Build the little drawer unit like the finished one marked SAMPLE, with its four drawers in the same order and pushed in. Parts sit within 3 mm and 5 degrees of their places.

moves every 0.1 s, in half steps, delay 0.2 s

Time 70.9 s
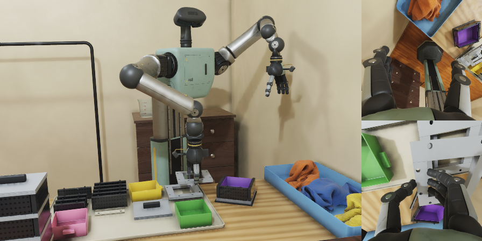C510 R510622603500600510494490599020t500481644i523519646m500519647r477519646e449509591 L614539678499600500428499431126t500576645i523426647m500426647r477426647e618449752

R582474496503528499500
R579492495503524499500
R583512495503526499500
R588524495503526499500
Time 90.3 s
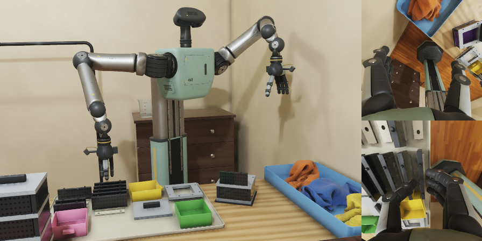C510 R406625629501600501482500598018t500481645i523517647m500517646r477517647e378494666 L614539678499600500428499431126t500576645i523426647m500426647r477426647e618449751

R502534501t500501500m500501500
R501524503t500504500i500496500m500497500r500496500e500522491
R498512504500502500500t500505500i500495500m500496500r500495500
Rt500505500i500495500r500495500
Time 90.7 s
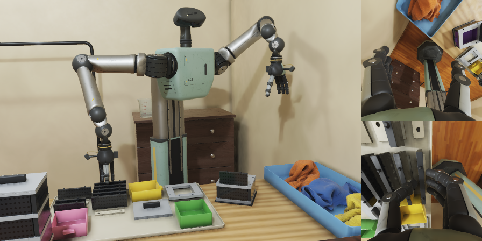C510 R406631629501600501482499598018t500481645i523517647m500517646r477517647e378498663 L614539678499600500428499431126t500576645i523426647m500426647r477426647e618449751

Rt500505500i500495500m500496500r500495500
Rt500501500m500496501r500496500
Ri500499500m500496501r500499500
Rt500510496i500495498m500497499r500495498
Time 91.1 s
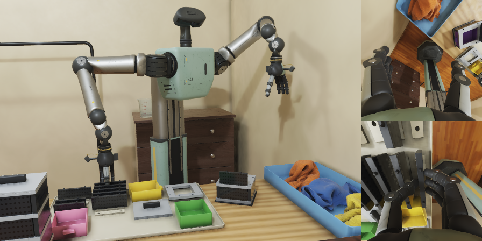C510 R406633629501600501483499599011t500485645i523513647m500514646r477513647e378499663 L614539678499600500428499431126t500576645i523426647m500426647r477426647e618449751

R501490503t500518491i500492496m500494496r500492496
R501474503t500518491
R499464502t500516493i500492497m500494497r500492497
R501464503i500491497r500491497
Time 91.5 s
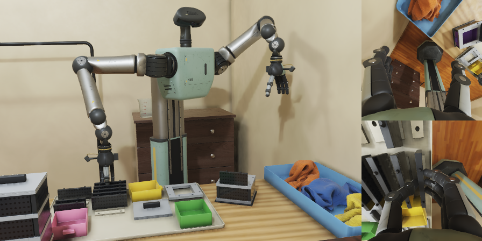C510 R406632629501600501483499599008t500486645i523511647m500512647r477512647e378499663 L614539678499600500428499431126t500576645i523426647m500426647r477426647e618449751

R501474503t500517493i500489496m500491497r500490496
Rt500517492r500489496
R499496502
Rt500516493i500490496m500492497
